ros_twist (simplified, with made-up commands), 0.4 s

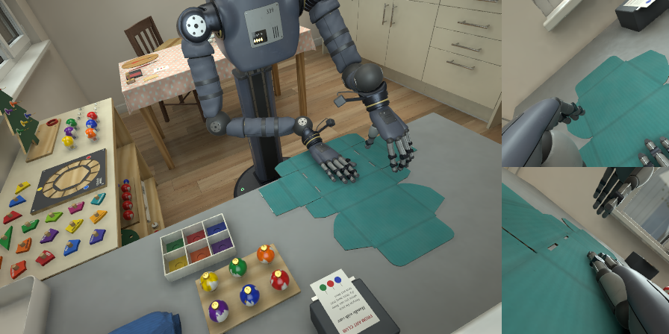R 488 47 703, 44 4 -90, 89 5 44, 30, tips 51 106 74, 27 146 94, 4 155 100, -17 147 95, -40 124 84. L 599 112 850, 0 0 -100, -100 0 0, 96, tips 15 12 123, 21 -106 124, 4 -106 125, -13 -107 122, -28 -104 102. Base. Camera 1078 -373 1410, -74 17 -65, 36 92 -17

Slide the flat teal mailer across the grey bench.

right_twist: {linear: {x: -0.044, y: 0.005, z: 0.000}, angular: {x: 0.00, y: 0.00, z: 0.00}}
right_gripper: {position: 0.028}
right_thumb: {thumb_x: 0.004, thumb_y: -0.004, thumb_z: 0.001}
right_index: {index_x: -0.002, index_y: -0.008, index_z: 0.008}
right_middle: {middle_x: 0.001, middle_y: -0.003, middle_z: 0.003}
right_ring: {ring_x: -0.002, ring_y: -0.005, ring_z: 0.003}
right_little: {little_x: 0.000, little_y: 0.000, little_z: 0.003}
left_twist: {linear: {x: 0.000, y: 0.000, z: 0.000}, angular: {x: 0.00, y: 0.00, z: 0.00}}
left_gripper: {position: 0.096}
left_thumb: {thumb_x: 0.000, thumb_y: 0.000, thumb_z: 0.000}
left_index: {index_x: 0.000, index_y: 0.000, index_z: 0.000}
left_middle: {middle_x: 0.000, middle_y: 0.000, middle_z: 0.000}
left_ring: {ring_x: 0.000, ring_y: 0.000, ring_z: 0.000}
left_little: {little_x: 0.000, little_y: 0.000, little_z: 0.000}
cmd_vel: {linear: {x: 0.000, y: 0.000}, angular: {z: 0.000}}
